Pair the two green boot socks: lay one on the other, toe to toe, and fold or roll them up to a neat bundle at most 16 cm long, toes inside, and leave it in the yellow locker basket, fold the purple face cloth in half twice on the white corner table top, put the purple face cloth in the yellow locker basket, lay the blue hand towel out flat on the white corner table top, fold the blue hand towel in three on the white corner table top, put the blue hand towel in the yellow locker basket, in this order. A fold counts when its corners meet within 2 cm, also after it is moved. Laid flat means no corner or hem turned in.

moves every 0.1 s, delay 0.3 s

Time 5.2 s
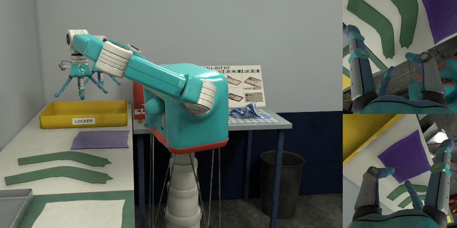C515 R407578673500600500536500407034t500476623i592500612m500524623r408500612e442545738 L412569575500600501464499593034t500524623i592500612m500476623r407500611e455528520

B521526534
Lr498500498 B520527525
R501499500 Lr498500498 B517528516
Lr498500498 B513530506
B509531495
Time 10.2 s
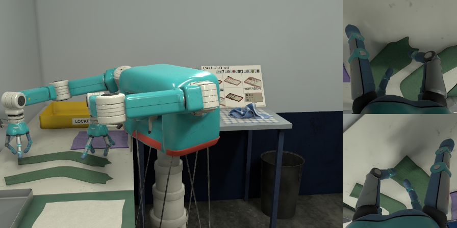C515 R342630587500600500592500540025t500481623i592500612m500519623r408500612e368580654 L425631584500600500586500449050t500532623i592500612m500468623r408500612e451566517

R501502500 L501502500
R501500500 L501500500
hold
hold
hold
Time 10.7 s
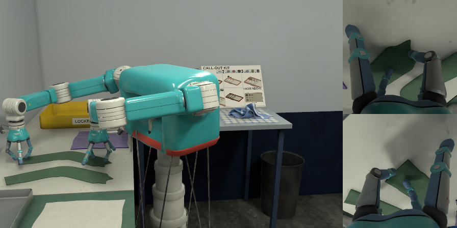C515 R342636587500600500592500540025t500481623i592500612m500519623r408500612e368583655 L425636584500600500586500449050t500532623i592500612m500468623r408500612e452570518

R501499500 L501500500
R501501501 L501501500
R501502501 L501502501
R500502501 L500502501
R500502500 L500501501
R501502500 L501501500
R501502500 L501502500
R501502501 L500502500
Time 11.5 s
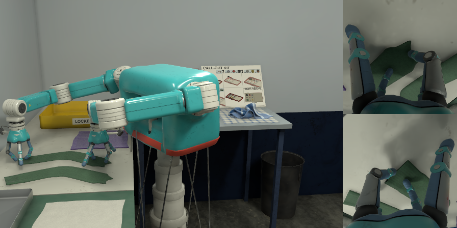C515 R341637587500600499592500540025t500481623i592500612m500519623r408500612e369583655 L425637584500600500586500449050t500532623i592500612m500468623r408500612e452571518

R501503501 L500501500
L501502500
Rm500502501
hold
Lm500499501
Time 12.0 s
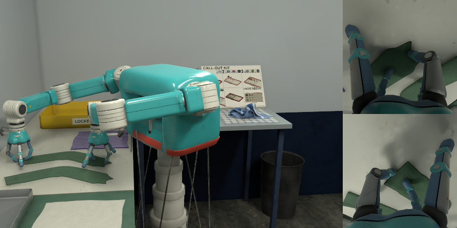C515 R342638587500600499592500540023t500481623i592500612m500518622r408500612e369584655 L425638584500600500586500449049t500532623i592500612m500469623r408500612e452571518

Rt500503500m500499501 Lt500496500m500503501
Rt500504500m500498501 L500502500m500504501
Rt500504500m500497501 Lt500495500
Rt500504500m500497501 L501501500t500496500m500504500
Rt500504500m500498501 Lt500496500m500504500
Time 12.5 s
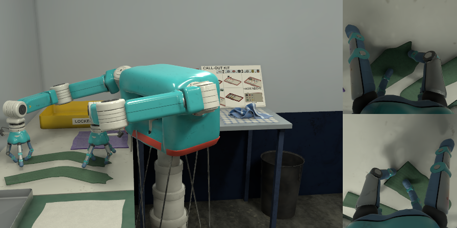C515 R342638587500600499592500540023t500481623i592500612m500518622r408500612e369584654 L425638584499600500586501449049t500531623i592500612m500469623r408500612e452571518

R500502501t500504500m500498501 Lt500496500
Rt500504500m500498501 L501502500t500496500m500504500
Rt500504500m500498501 Lt500496501m500503501
R500503501t500504500m500498501 Lt500496500m500503501
Rt500504500m500497501 Lt500496500m500503501
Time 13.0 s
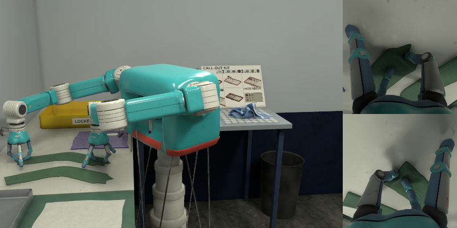C515 R342638587500600499592500540011t500487623i592500612m500512622r408500612e369584654 L425638584499600500586501449037t500524623i592500612m500473622r408500612e452571518

R500502501t500504500 Lt500495500m500504501
Rt500504500m500498501
Rt500505500m500502501 Lt500496500m500504500
Rt500506500 L501501499t500495500m500504500
Rt500507499 Lm500504500
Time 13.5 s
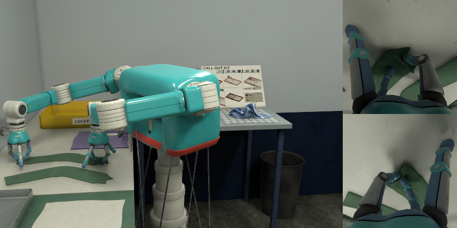C515 R342638587500600499592501540002t500492623i592500612m500508622r408500612e369584654 L425638584499600500586501449027t500518623i592500612m500477623r408500612e452571518

Rt500505498m500498499 L501502500t500496500
R501503502t500514490i503500498m500481489r497500498 Lt500496500m500504501
Rt500524480i501500500m500467474r500500499 Lt500496500
R501502502t500530472i497500502m500460461r503500502 L501501500t500496501m500503501
Ri494500505m500461462r505500504 Lt500496500m500504500
